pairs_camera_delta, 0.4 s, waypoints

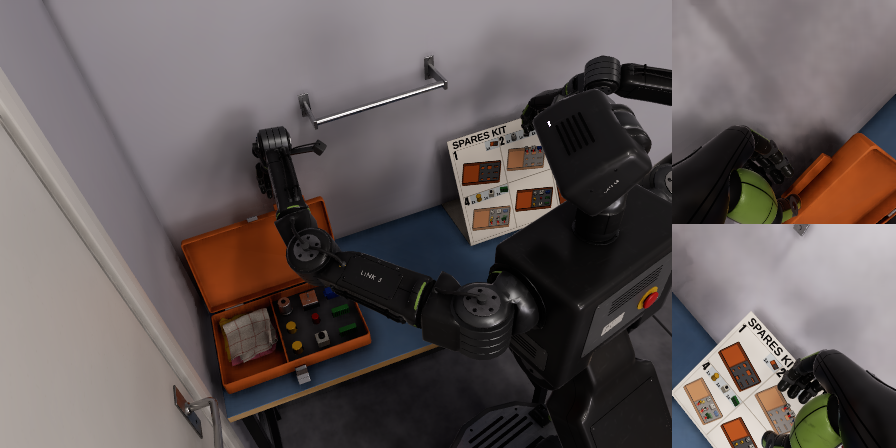R 491 -219 1301, 10 69 72, -58 -55 60, 46, tips 15 17 124, 21 77 125, 4 77 125, -12 78 122, -28 80 109. L -136 -66 1345, 0 84 54, 17 54 -83, 18, tips 15 -30 124, 21 -63 125, 4 -63 126, -13 -64 121, -28 -66 109. Base. Camera 1152, -15 -70 -69

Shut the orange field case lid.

R: position x=+0 y=+0 z=+0 grip=+1 thumb thumb_x=+0 thumb_y=+0 thumb_z=+0 little little_x=+0 little_y=+0 little_z=+0 | L: position x=+3 y=+11 z=+4 rotation rx=+0.2 ry=+0.6 rz=-0.1 grip=+1 thumb thumb_x=+0 thumb_y=+0 thumb_z=+0 index index_x=+0 index_y=+0 index_z=+0 middle middle_x=+0 middle_y=+0 middle_z=-1 ring ring_x=+0 ring_y=+0 ring_z=+0 little little_x=+0 little_y=+0 little_z=+0 | base forward=-1 left=+1 turn_left=+0.0
